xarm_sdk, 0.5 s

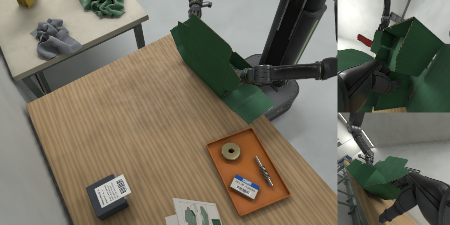R 401 -187 834, 47 68 -56, 32 46 83, 73, tips 13 -4 105, 17 80 107, 4 82 105, -10 83 102, -24 83 88. L 490 174 825, 44 -10 -89, 1 99 -11, 0, tips 21 -38 103, 17 -46 105, 3 -40 103, -10 -36 99, -23 -47 91. Base. Camera 1035 694 1872, -21 -45 -87, -85 52 -6
right.set_servo_cartesian([400.5, -187.3, 834.1, 124.4, 0.0, 144.9])
right.set_gripper_position(767)
right.move_thumb(12.7, -4.3, 104.9)
right.move_index(17.0, 79.5, 107.0)
right.move_middle(3.5, 82.4, 105.5)
right.move_ring(-10.3, 83.3, 102.2)
right.move_little(-23.7, 83.4, 88.2)
left.set_servo_cartesian([489.5, 174.5, 825.2, -173.0, 25.8, -177.5])
left.set_gripper_position(0)
left.move_thumb(20.9, -37.9, 102.8)
left.move_index(16.7, -45.5, 105.2)
left.move_middle(3.4, -40.0, 102.8)
left.move_ring(-9.6, -35.8, 99.4)
left.move_little(-22.7, -47.4, 91.1)
base.move(0.0, 0.0, 0.0)

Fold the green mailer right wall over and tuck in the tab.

right.set_servo_cartesian([425.5, -113.0, 883.0, 124.0, 0.1, 155.9])
right.set_gripper_position(819)
right.move_thumb(12.8, -4.6, 104.9)
right.move_index(18.1, 88.6, 102.7)
right.move_middle(3.5, 83.1, 105.5)
right.move_ring(-10.6, 83.8, 102.4)
left.set_servo_cartesian([489.1, 173.4, 819.8, -173.0, 25.9, -177.6])
left.move_thumb(19.9, -70.9, 79.8)
left.move_index(15.9, -22.0, 92.3)
left.move_middle(4.4, -34.1, 98.9)
left.move_ring(-9.8, -34.5, 99.6)
left.move_little(-22.5, -47.3, 91.1)
base.move(-0.1, 0.0, 0.0)
